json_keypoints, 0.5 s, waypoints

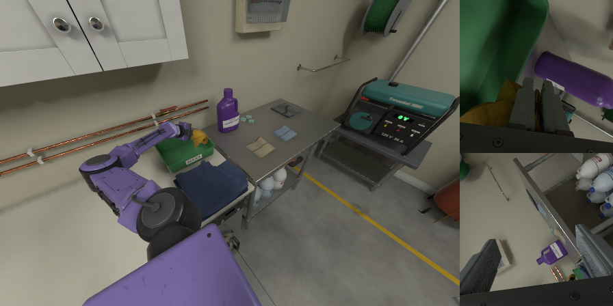R 511 -187 154, 63 75 -21, -37 6 -93, 94. L 330 819 136, 76 37 -53, 43 31 84, 11. Base. Head 57 43. Camera 94 70 669, 39 61 -68, 84 -54 0
{"right": {"points": [434.9, -277.1, 179.1, 531.8, -190.6, 206.7, 489.2, -184.2, 101.3]}, "left": {"points": [238.8, 773.9, 199.8, 337.0, 823.5, 149.3, 323.6, 813.8, 123.1]}, "base": [0.0, 0.0, 0.000], "head": [1.001, 0.752]}

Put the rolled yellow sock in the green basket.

{"right": {"points": [435.3, -277.4, 178.9, 532.2, -190.9, 206.4, 489.7, -184.5, 101.0]}, "left": {"points": [232.3, 778.7, 197.2, 328.9, 829.2, 145.3, 317.7, 820.9, 123.1]}, "base": [0.1, 0.0, 0.000]}
